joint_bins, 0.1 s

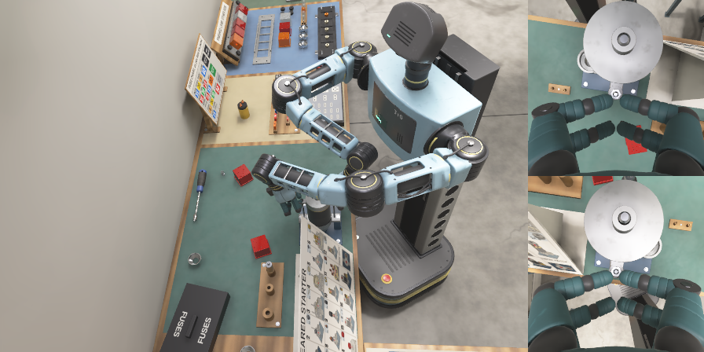R joints 94 2 -101 115 -104 90 45, 326 43 957, 29 -11 -95, -36 -93 -1, 6, tips 19 -11 109, 19 11 109, -19 9 108, -19 -9 107. L joints 94 -1 -106 62 -67 91 129, 450 -21 957, -29 11 -95, 37 93 -1, 6, tips 19 12 109, 19 -11 109, -19 -9 108, -19 9 107. Torso joints 728. Base. Camera 696 677 2124, -14 -59 -80, -89 42 -16

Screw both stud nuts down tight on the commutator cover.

128 128 128 128 128 128 128 14 128 128 128 128 128 128 128 128 128 128 128 128 128 129 128 129 128 128 128 14 128 128 128 128 128 128 128 128 128 128 128 128 128 128 128 128
